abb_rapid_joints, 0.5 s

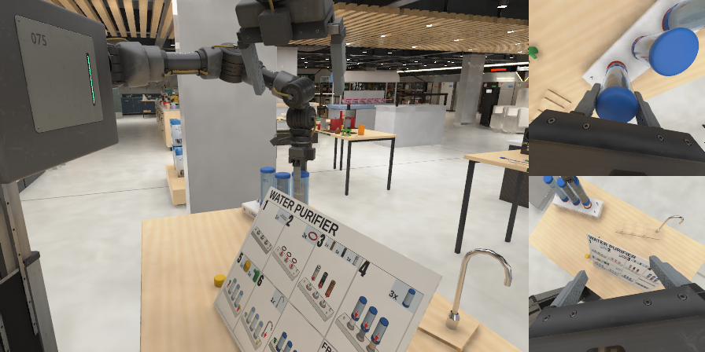R joints 104 34 -69 107 -84 13 -75, 532 -119 486, 21 46 -86, 91 -42 0, 110. L joints 97 38 -123 72 -64 14 104, 597 416 186, 0 0 -100, 36 93 0, 57. Torso joints 851. Base. Camera 487 -605 480, -1 97 -26, 100 0 0
T_ROB_R: MoveAbsJ [103.7,33.6,-68.5,107.1,-83.9,13.3,-74.9], vmax, fine, tool0;
T_ROB_R: g_MoveTo 110.0;
T_ROB_L: MoveAbsJ [97.5,38.4,-123.2,71.9,-64.2,13.9,103.8], vmax, fine, tool0;
T_ROB_L: g_MoveTo 56.5;
Set_torso [851.1];
Set_base [0.0,0.0,0.0];

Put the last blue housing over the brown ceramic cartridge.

T_ROB_R: MoveAbsJ [104.0,33.5,-68.5,106.8,-84.0,13.6,-75.0], vmax, fine, tool0;
T_ROB_L: MoveAbsJ [95.5,38.2,-122.8,70.9,-62.9,13.0,103.5], vmax, fine, tool0;
T_ROB_L: g_MoveTo 40.4;
Set_torso [849.7];
Set_base [-0.1,0.0,0.0];
